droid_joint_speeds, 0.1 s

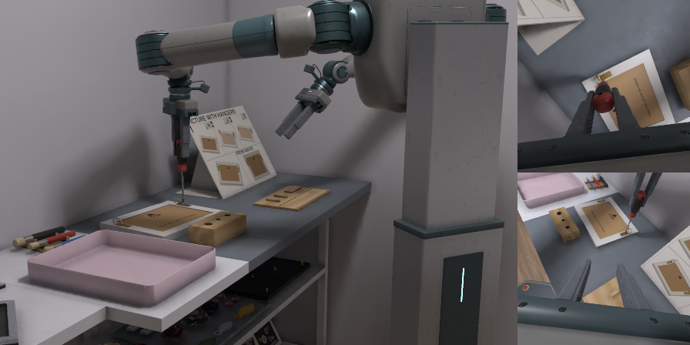R joints 85 22 -106 109 81 -29 -2, 516 135 245, -1 71 -71, 100 0 -1, 50. L joints 75 59 -87 91 -98 81 138, 614 439 187, 0 0 -100, -97 -26 0, 32. Torso joints 875. Base. Camera -1403 1071 580, 89 -40 -21, -40 -91 0

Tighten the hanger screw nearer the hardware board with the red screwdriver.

[0.00, 0.00, 0.00, 0.00, 0.00, 0.00, 0.01, 0.61, 0.01, -0.01, -0.02, 0.00, -0.01, -0.01, -2.19, 1.00, -0.001, 0.000, 0.000, 0.00]
